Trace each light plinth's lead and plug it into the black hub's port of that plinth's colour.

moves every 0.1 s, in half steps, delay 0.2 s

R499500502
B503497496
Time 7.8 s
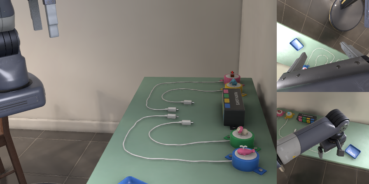C522 R441537449500600499445501584110e389474517

B512488486
B522476473
B531466462
B536461456
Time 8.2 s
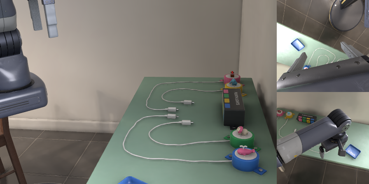C522 R443537445500600499449501586110e395474514

R502500499 B537460455
B534463458
B527470466
B517481478
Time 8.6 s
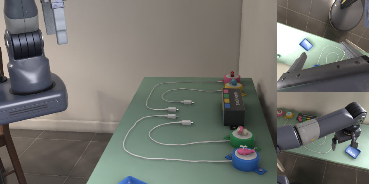C522 R453538427500600500460500592110e414474503

hold
hold
hold
hold
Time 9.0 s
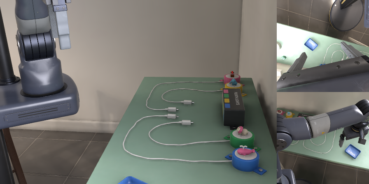C522 R455537422500600500464500593110e419474500

hold
hold
hold
R512510516500508500460
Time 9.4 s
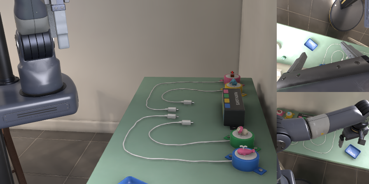C522 R455538422500600500464500593110e419474499

R528522534500514500460
R544534551500516500460
R554544564500518500460
R560548570500518500460
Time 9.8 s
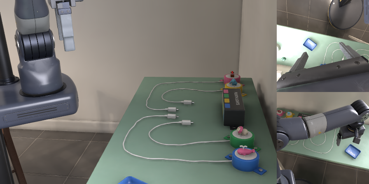C522 R460542428500600500472500596092e420473503

R560550572500518500460
R560552572500518500460
R558552569500516500467
R559552567501516498500
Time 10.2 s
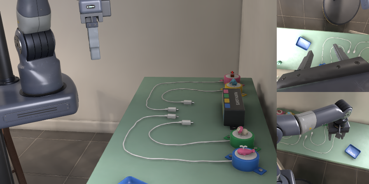C522 R473553444499600499485501599056e422472508

R561554568501518498500
R558556569502518501500
R557556567502516501500
R557558567501516498500
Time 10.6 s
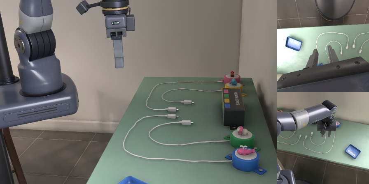C522 R486565459499600500498500600032e427472510

R555558564501518498500
R555560564500518500500
R555564564500518500500
R554564562501516498500
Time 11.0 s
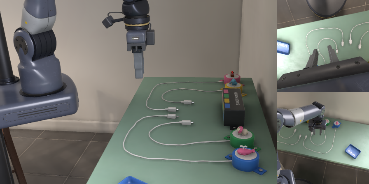C522 R498578473499600500511501599032e436475510

R551566559501516498500
R549570556500518500500
R548572554500516500500
R542572546501512498500
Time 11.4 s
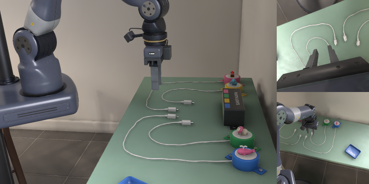C522 R510593486499600499524501597032e449481511

R532564537
R522548526
R514532516
R506516508
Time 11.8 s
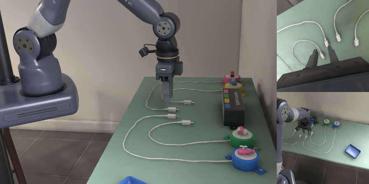C522 R517607495500600500529500596032e460487512

hold
hold
hold
hold
hold
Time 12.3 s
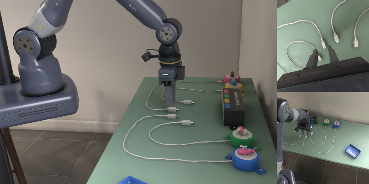C522 R518609496500600500529500596032e461489512

R496498499
hold
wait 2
R501518504
R502538507
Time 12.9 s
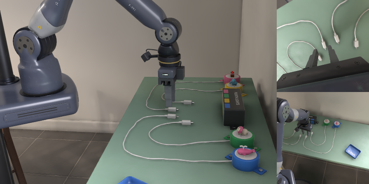C522 R518609496500600500529500596032e461489512

R503546505
R500542500
R500534500
R498524499
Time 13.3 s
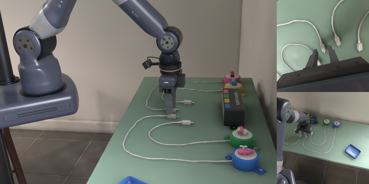C522 R518618497500600500529500596032e466493511

R500512500
hold
hold
R498498501500500500468
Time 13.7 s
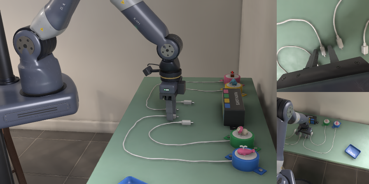C522 R518622497500600500529500596032e468495510

hold
hold
hold
hold
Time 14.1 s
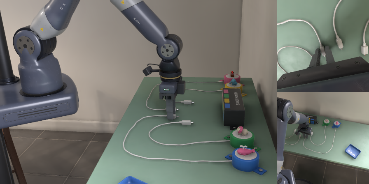C522 R518621497500600500529500596012e468495510

hold
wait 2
R507480496500498500500
R521462491500496500500
R546456483502494501500
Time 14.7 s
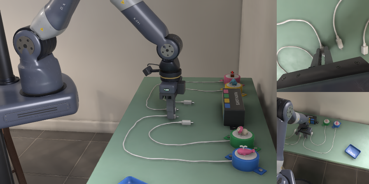C522 R519620496500600500528500596012e468495510

R571462475502494501500
R585480469500494500500
R587498469498492499500
R577508475500492500500
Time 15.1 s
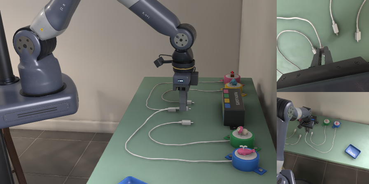C522 R533612492499600501524500597012e471498509

R563508481501492498500
R542506488
R529504493
R515502498
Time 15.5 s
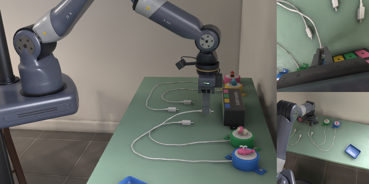C522 R547615487500600501519500598012e479508506

hold
hold
hold
R508504500
R517508498
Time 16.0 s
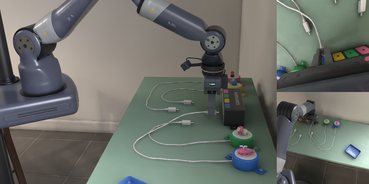C522 R549615487500600500519500598012e480510506

R519506499
R515498498
R515498498499500498500
R518498494499500496500
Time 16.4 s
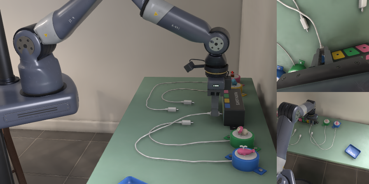C522 R552616487499600501519500598012e482514506

R522498495500500494500
R524498494
R524498494498500493500
hold
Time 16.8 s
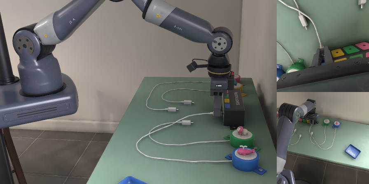C522 R553616487499600501519499598012e483516506

R511498497
R504498499499500498500
R498498499
R494498500501500498500
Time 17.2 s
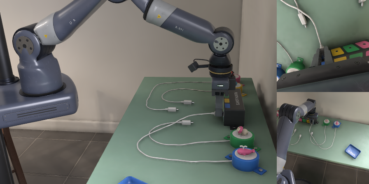C522 R554616486500600500519500598012e483516506

hold
hold
R496498501499500502520
hold
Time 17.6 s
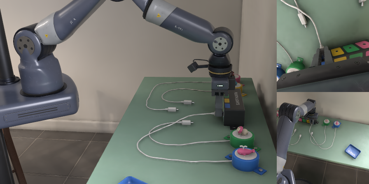C522 R554616486501600500519500598012e483515506

hold
R498498499
hold
hold
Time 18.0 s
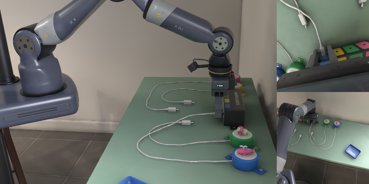C522 R554616486500600500519500598032e483515506

R500498500
hold
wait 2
R495482505
R488466513
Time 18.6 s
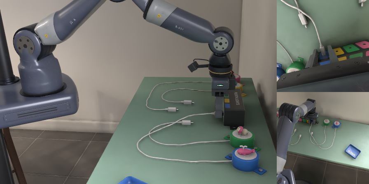C522 R554616486500600500519500598032e483515506

R478458538
R467460562500502500500
R459472578500504500500
R455490583500506500500
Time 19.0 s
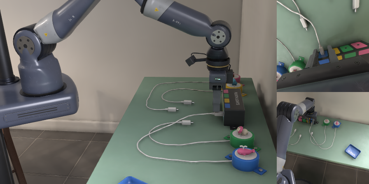C522 R551609492500600500519500598032e478507510

R454502587500506500500
R457508584500504500500
R462510575500504500500
R464510565500506500500
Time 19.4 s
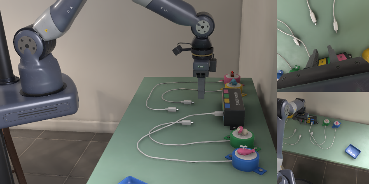C522 R542608510500600500523500597032e473498520

R473508547
R482506530502502501500
R492502514
hold
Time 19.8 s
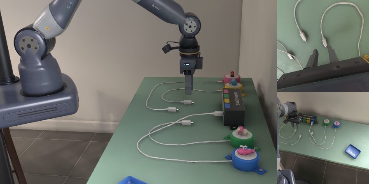C522 R535610522500600499526500597032e471495525

hold
hold
R501516498
R501534498
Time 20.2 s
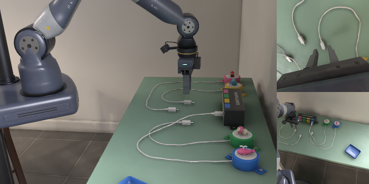C522 R535610524500600500526500597032e471495525

R500542500
R498538499
R498530499
R498522499
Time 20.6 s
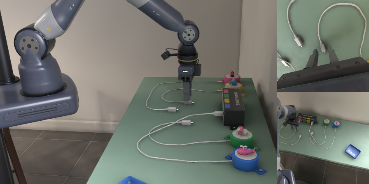C522 R535618523500600500526500597032e475499525

R500510500
hold
hold
R498498499500500500468
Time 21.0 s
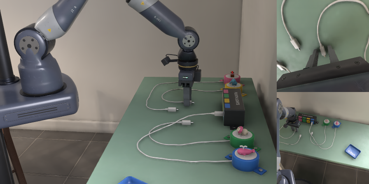C522 R535622523500600500526500597032e476501525

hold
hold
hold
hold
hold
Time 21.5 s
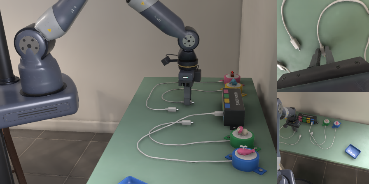C522 R535622523500600500526500597012e476501525

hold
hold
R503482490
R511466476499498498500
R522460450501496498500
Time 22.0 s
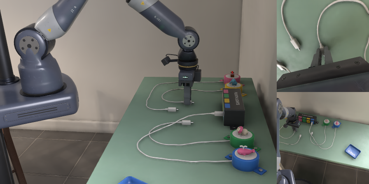C522 R535620523500600500526500597012e476501525

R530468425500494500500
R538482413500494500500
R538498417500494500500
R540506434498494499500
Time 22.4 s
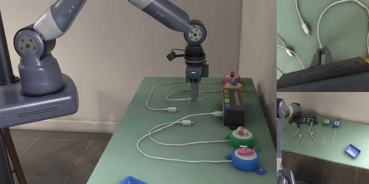C522 R542614509500600500522500598013e476502517

R540508451
R534508472498498499500
R524506486
R512502495
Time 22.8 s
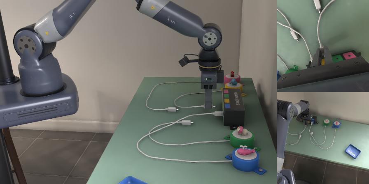C522 R550616498500600500519500598012e481510512

R502500499
hold
hold
R504498501
R510498501
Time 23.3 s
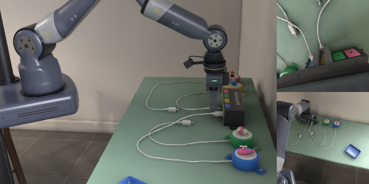C522 R552616497500600499519501598012e482511511

R513498499
R513498497501500498500
R513498497
R518498496499500496500
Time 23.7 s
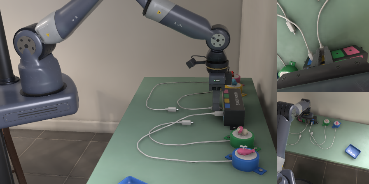C522 R555616497500600499519500598012e483513511

R522498495500500494500
R524498494
R526498495
R522498495498500493500
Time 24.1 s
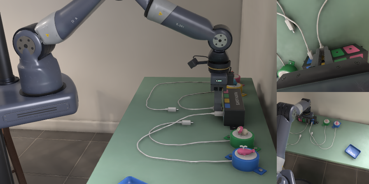C522 R556616496500600500519500598012e484515511

R513498497498500493500
R506498500499500496500
R500498500
R496498501501500498500
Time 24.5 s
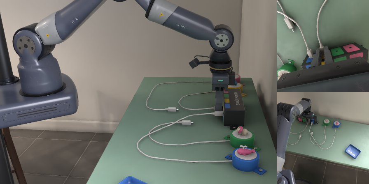C522 R556616496500600500519500598012e484515511

hold
hold
R496498501500500500520
R498498501
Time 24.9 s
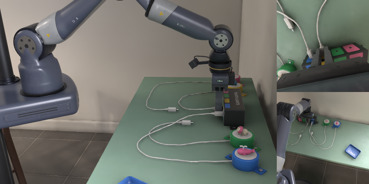C522 R556616496500600500519500598012e484515511

hold
R500498500
hold
hold
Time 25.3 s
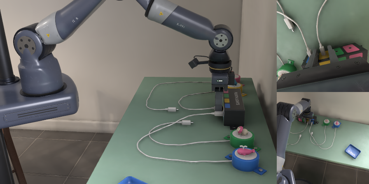C522 R556616496500600500519500598032e484515511

R500498500
hold
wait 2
R489478501
R476458506
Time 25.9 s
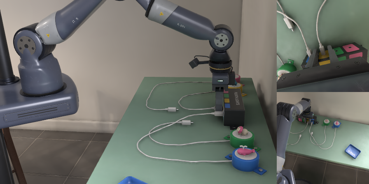C522 R556616496500600500519500598032e484515511

R447452519
R417462534
R401478540500498500500
R398496541
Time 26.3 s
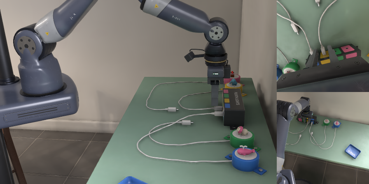C522 R549609499501600500519500598032e476502514

R401508538
R413512533
R435512526499498502500
R458508518
